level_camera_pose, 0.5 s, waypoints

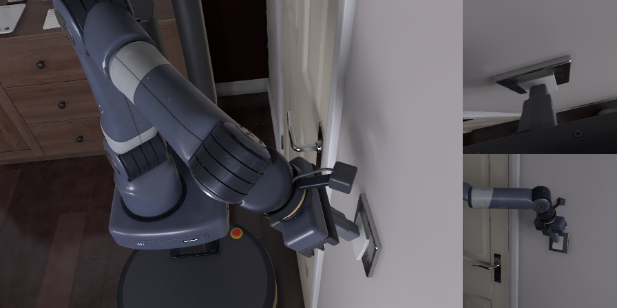R 107 529 311, 64 76 5, 6 1 -100, 0. Camera 1741, -7 75 66, 100 10 0
R527632328564576505506501400000

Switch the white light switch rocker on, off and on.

R526640328565576505506501400000
